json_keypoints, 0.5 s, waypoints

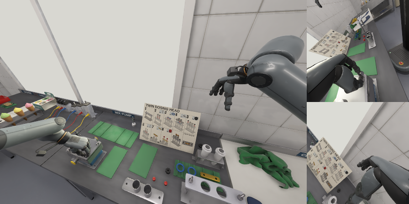R 531 -275 482, 0 0 -100, 100 0 0, 96, tips 17 -13 122, 29 106 123, 6 107 125, -18 107 121. L 457 415 137, 0 1 -100, -19 98 1, 2, tips 17 -34 123, 25 -61 124, 6 -44 67, -13 -41 59. Base. Camera 139 4 720, 83 3 -55, 4 -100 0
{"right": {"points": [530.5, -275.2, 602.3, 472.6, -275.3, 482.3, 588.6, -275.2, 482.4], "thumb": [16.8, -12.7, 121.9], "index": [29.1, 106.0, 123.5], "middle": [5.6, 107.0, 124.6], "ring": [-18.0, 106.8, 121.1]}, "left": {"points": [456.7, 414.1, 256.6, 454.5, 425.8, 136.6, 458.8, 404.2, 136.5], "thumb": [17.0, -33.9, 122.8], "index": [24.8, -60.8, 124.1], "middle": [5.6, -44.1, 66.8], "ring": [-13.3, -40.8, 59.2]}, "base": [0.0, 0.0, 0.000]}

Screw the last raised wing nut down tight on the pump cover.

{"right": {"points": [530.8, -275.6, 602.2, 472.6, -275.6, 482.2, 588.6, -275.5, 482.1]}, "left": {"points": [456.4, 411.6, 256.7, 460.9, 421.5, 136.7, 450.5, 402.6, 136.7], "thumb": [17.1, -33.7, 123.4], "index": [24.7, -59.5, 124.3], "middle": [5.6, -44.1, 67.8], "ring": [-13.4, -40.7, 60.8]}}
